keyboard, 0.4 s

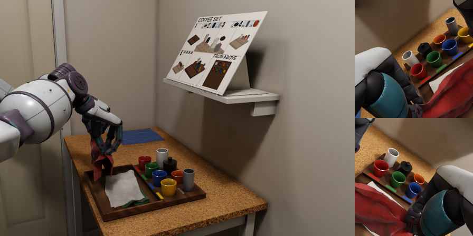R -231 376 969, 0 100 0, 87 0 49, 0, tips 21 47 153, 31 59 154, 5 59 154. L -304 374 1130, 0 100 0, -94 0 -34, 0, tips 21 -41 152, 29 -59 154, 6 -58 153. Base. Camera 570, 1 26 97, 100 -4 0

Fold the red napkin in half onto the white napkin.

R> d7 f12 s30 L> d8 f11 s30
